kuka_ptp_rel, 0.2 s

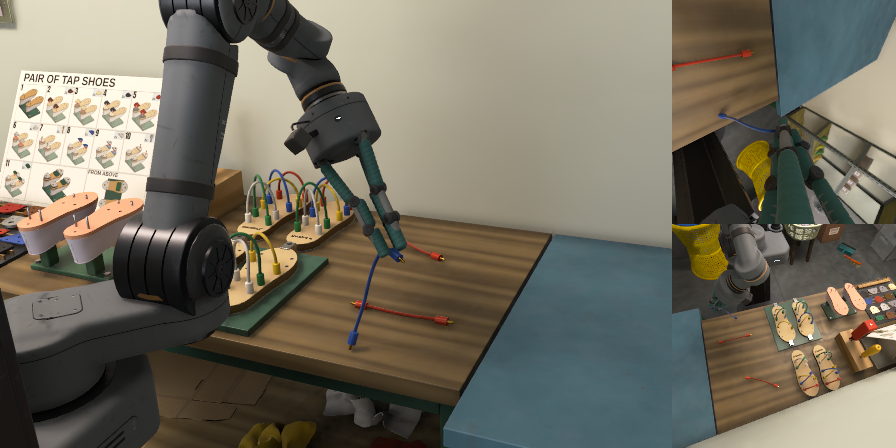R joints 44 -47 20 102 -63 98 -47, 435 -254 162, -29 -55 -78, 58 -75 31, 14. Torso joints 652. Base. Camera -460 -629 598, 82 42 -39, 43 -90 -6

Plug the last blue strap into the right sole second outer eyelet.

PTP_REL {A1 -2.78, A2 3.10, A3 -5.23, A4 -6.26, A5 0.25, A6 8.00, A7 -10.42}
GRIP(0.0)
